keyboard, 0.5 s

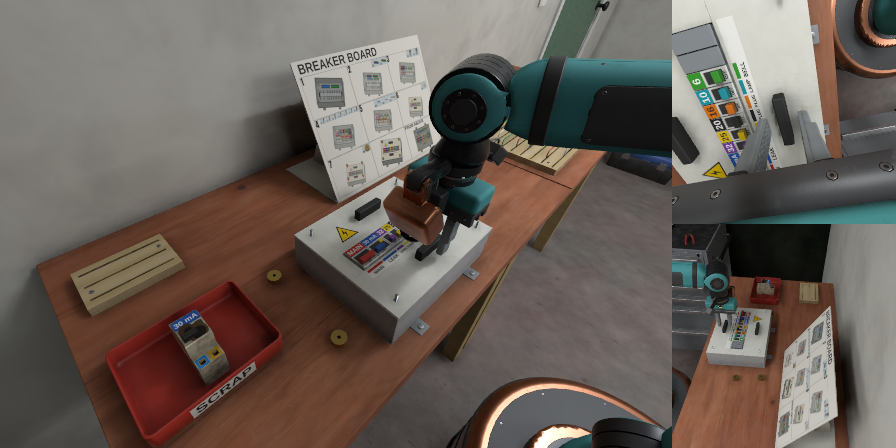R 163 364 388, 0 100 0, 70 0 -72, 32. Base. Camera 460, 2 66 75, 100 -3 0

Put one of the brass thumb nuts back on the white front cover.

> d2 r6 w4 e4
